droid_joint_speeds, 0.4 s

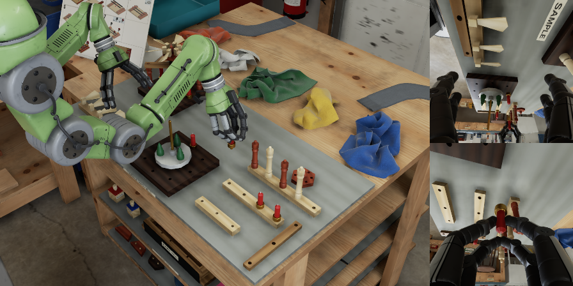R joints -7 14 28 72 98 141 109, 578 -242 1013, 10 -41 -91, 97 23 0, 7, tips 18 -12 146, 18 11 146, -18 4 145, -18 -6 145. L joints 10 -14 61 63 158 140 -48, 493 140 1007, 4 -50 -87, 100 9 0, 126, tips 18 74 147, 18 -74 147, -18 -74 147, -18 74 147. Torso joints 825. Base. Camera -177 -999 1885, 51 57 -64, 73 -68 -2

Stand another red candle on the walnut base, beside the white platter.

[-0.50, 0.04, 0.20, -0.22, -0.46, 0.50, -0.01, 1.00, 0.000, 0.000, 0.000, 0.000, 0.000, 0.000, 0.000, 0.000, 0.000, 0.000, 0.000, 0.000, 0.00, 0.00, 0.00, 0.00, 0.00, 0.00, 0.00, 0.00, 0.000, 0.000, 0.000, 0.000, 0.000, 0.000, 0.000, 0.000, 0.000, 0.000, 0.000, 0.000, 0.000, 0.000, 0.000, 0.000]
